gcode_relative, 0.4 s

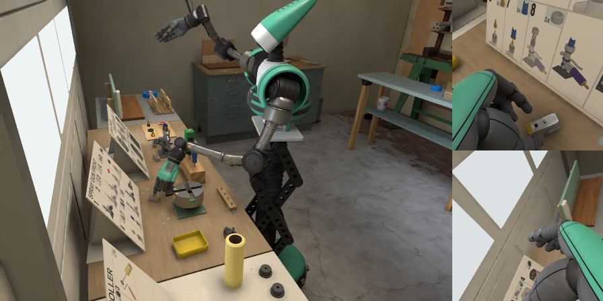R 508 -223 633, 76 40 -51, 40 -91 -11, 96, tips 15 -12 123, 21 106 124, 4 106 125, -13 107 122, -28 104 102. L 522 213 57, 38 -7 -92, -21 -98 -1, 16, tips 15 -25 124, 15 -69 125, 6 -43 74, -10 -40 66, -21 -39 60. Base. Camera 347 1384 832, -9 -89 -45, -100 9 3

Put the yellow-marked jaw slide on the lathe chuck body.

T2 G91 G1 X11.4 Y1.1 Z-28.2 A0.0 B0.0 C0.0 S16.6
